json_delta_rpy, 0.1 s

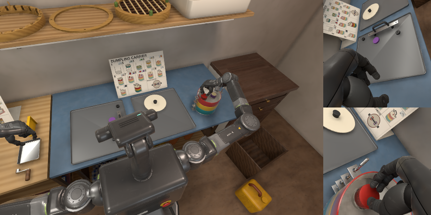R 450 -584 163, 1 0 -100, 90 44 1, 16, tips 15 32 124, 23 63 125, 6 63 125, -10 40 66, -22 39 59. L 368 445 272, 0 0 -100, -34 94 0, 18, tips 15 -23 124, 15 -70 125, 6 -44 74, -10 -40 66, -22 -40 59. Base. Camera -168 30 985, 57 -26 -78, -36 -93 5

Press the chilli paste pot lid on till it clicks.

{"right": {"position": {"x": 0.0, "y": 0.0, "z": -2.0}, "grip": 0.18}}
